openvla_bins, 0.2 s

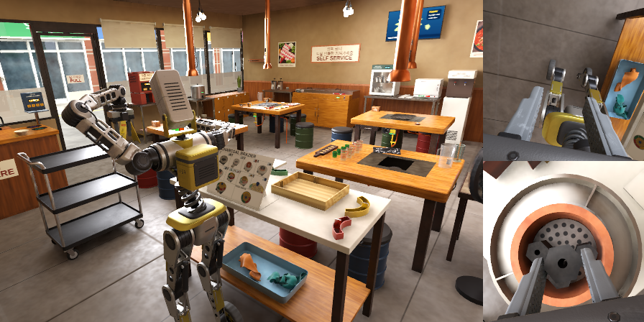R -257 -77 2075, 34 85 40, 32 30 -90, 40. L -576 -128 1469, 3 94 33, 67 -26 69, 46. Base. Camera 798, -3 -94 -33

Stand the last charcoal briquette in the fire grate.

149 136 138 135 136 104 69 128 128 128 128 128 128 106 128 128 128
